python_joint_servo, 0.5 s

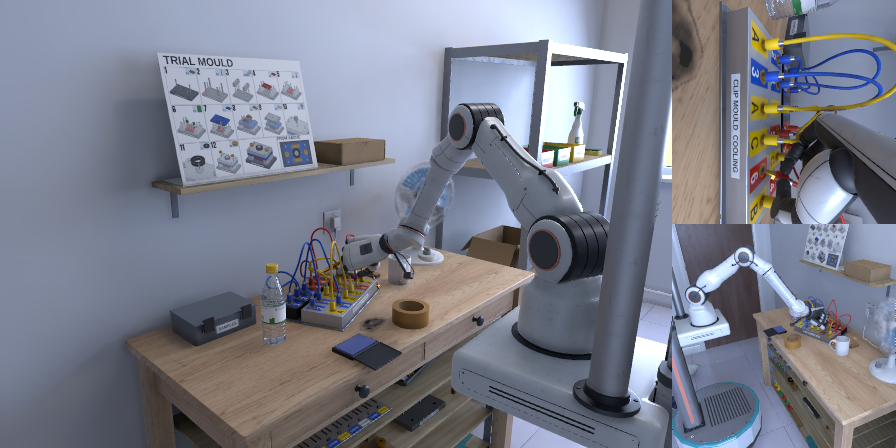R joints 27 51 94 -51 -37 -14, 787 -262 71, 57 -46 -68, 63 77 0, 0, tips 23 50 155, 26 78 158, 10 64 89, -15 62 79, -31 60 72. Torso joints 554. Base. Camera -204 905 641, 66 -71 -25, -74 -68 0
arm.servo_j([0.467, 0.885, 1.642, -0.886, -0.651, -0.253])
arm.gripper.move(0.000)
arm.move_thumb(0.023, 0.050, 0.155)
arm.move_index(0.026, 0.078, 0.158)
arm.move_middle(0.010, 0.064, 0.089)
arm.move_ring(-0.015, 0.062, 0.079)
arm.move_little(-0.031, 0.060, 0.072)
torso.move(0.554)
base.move(0.000, 0.000, 0.000)

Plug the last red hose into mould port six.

arm.servo_j([0.465, 0.897, 1.647, -0.855, -0.658, -0.285])
arm.move_thumb(0.027, 0.074, 0.143)
arm.move_index(0.031, 0.055, 0.143)
arm.move_middle(0.010, 0.065, 0.089)
arm.move_ring(-0.014, 0.062, 0.079)
